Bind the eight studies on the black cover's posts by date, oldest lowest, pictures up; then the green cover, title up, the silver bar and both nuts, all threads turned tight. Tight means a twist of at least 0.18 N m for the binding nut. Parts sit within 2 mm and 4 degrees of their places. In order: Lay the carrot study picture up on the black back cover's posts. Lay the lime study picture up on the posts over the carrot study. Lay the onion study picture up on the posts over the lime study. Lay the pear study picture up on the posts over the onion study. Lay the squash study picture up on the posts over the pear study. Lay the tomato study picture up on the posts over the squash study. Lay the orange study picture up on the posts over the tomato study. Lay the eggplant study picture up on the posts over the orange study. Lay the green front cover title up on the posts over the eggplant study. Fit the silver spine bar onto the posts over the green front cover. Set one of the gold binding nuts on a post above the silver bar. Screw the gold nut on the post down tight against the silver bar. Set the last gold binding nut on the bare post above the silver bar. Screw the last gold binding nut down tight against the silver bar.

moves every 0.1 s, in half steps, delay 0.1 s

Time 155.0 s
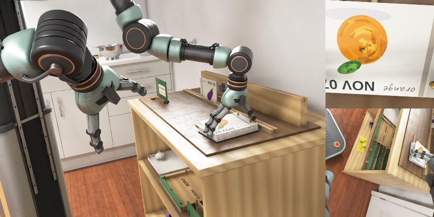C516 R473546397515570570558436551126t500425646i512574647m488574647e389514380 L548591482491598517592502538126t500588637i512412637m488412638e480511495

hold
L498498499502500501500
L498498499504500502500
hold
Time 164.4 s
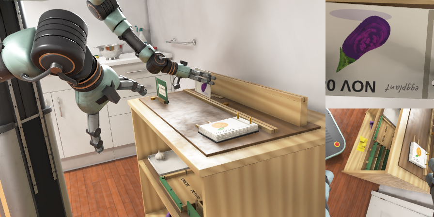C516 R473546397515570570558436551126t500425646i512574647m488574647e389514380 L540564569585543529470495595126t500589636i512413638m488412637e441477565

L493492367505512535500
L495490368503516538500
L496490375504520541500
L497494384508526547500
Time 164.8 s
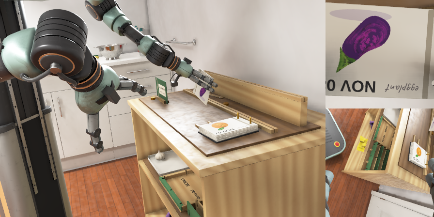C516 R473546397515570570558436551126t500425646i512574647m488574647e389514380 L538563541574563523482486597126t500589636i512413638m488412637e441481562

L499498393511530550500
L502504408511536550500
L504510413513544551500
L508516423515548552500
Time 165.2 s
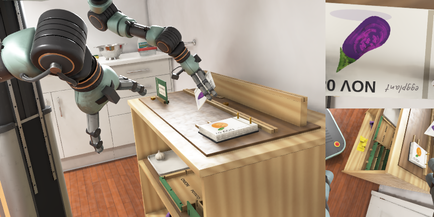C516 R473546397515570570558436551126t500425646i512574647m488574647e389514380 L538564520552584515511476597126t500589636i512413638m488412637e445494552

L515518428516552550500
L521520429517552546500
L524524428520552545500
L524528421522550546500
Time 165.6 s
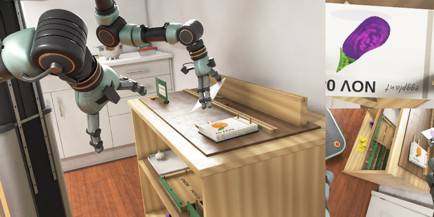C516 R473546397515570570558436551126t500425646i512574647m488574647e389514380 L542570503520597513558477578126t500589636i512413638m488412637e458510528

L523532419521548548500
L523534421520546545500
L521534431520544541500
L516536446518538536500t500492504i500507503
